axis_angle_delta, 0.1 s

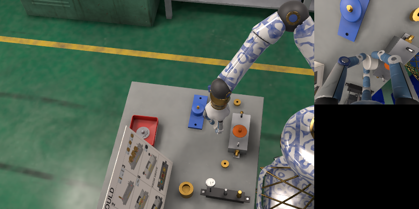R 477 -20 80, 6 -1 -100, -99 10 -6, 27, tips 0 -10 147, 18 12 147, -29 17 150. Base. Camera 417 793 1558, 17 -50 -85, -98 -19 -9

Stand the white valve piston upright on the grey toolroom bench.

position: 1.3 1.0 0.2; rotation: -0.10 -0.98 -0.19 9.0; gripper: 1.2; thumb: 0.0 0.0 -0.1; index: -0.5 0.0 -0.2; middle: 0.4 -0.1 -0.1
